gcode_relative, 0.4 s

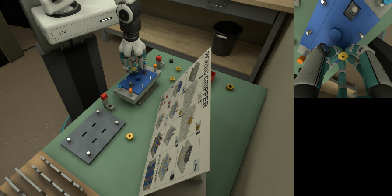R 333 154 83, 0 0 -100, -99 -11 0, 21, tips 0 -18 147, 18 -3 147, 9 16 147, -13 13 147, -16 -8 147. Base. Camera 938 -186 636, -57 38 -73, 57 82 -2

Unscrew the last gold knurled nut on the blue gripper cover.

G91 G1 X0.0 Y-0.2 Z3.3 A-0.2 B-0.3 C-13.6 S25.9
M100 (thumb) 0.0 -3.9 -0.5
M100 (index) 4.2 -1.8 -0.3
M100 (middle) 2.7 3.1 -0.3
M100 (ring) -2.0 3.2 -0.3
M100 (little) -4.6 -0.5 -0.2
